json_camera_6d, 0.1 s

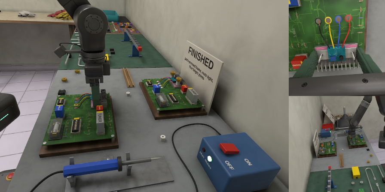R -153 0 587, -7 86 51, -22 -51 83, 75. Base. Camera 361, 7 -86 -51
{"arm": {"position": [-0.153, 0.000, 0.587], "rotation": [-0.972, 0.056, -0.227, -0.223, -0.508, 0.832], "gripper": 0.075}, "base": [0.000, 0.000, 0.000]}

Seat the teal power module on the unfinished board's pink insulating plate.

{"arm": {"position": [-0.153, 0.000, 0.587], "rotation": [-0.973, 0.057, -0.226, -0.223, -0.508, 0.832], "gripper": 0.090}, "base": [0.000, 0.000, 0.000]}
